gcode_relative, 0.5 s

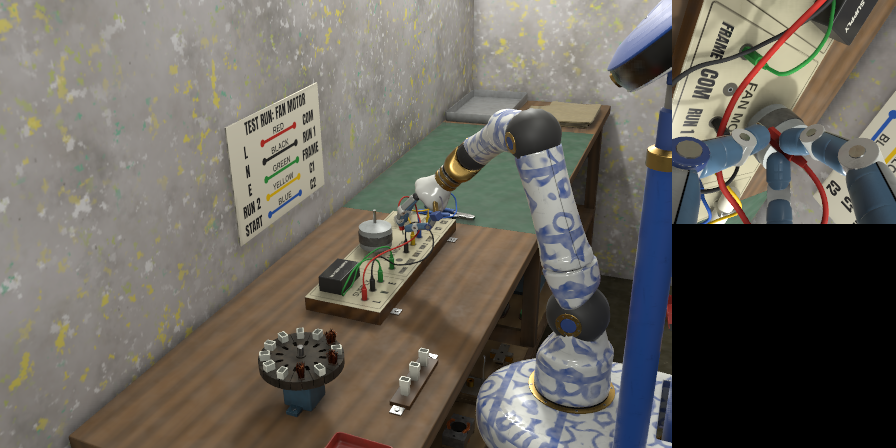R 511 -275 149, 68 3 -74, 74 -4 68, 11, tips 0 -21 147, 10 0 143, -10 1 143. Base. Camera -84 1209 866, 42 -81 -41, -90 -44 -6

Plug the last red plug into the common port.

G91 G1 X7.5 Y-8.9 Z-53.9 A-0.3 B-0.9 C0.3 S7.2
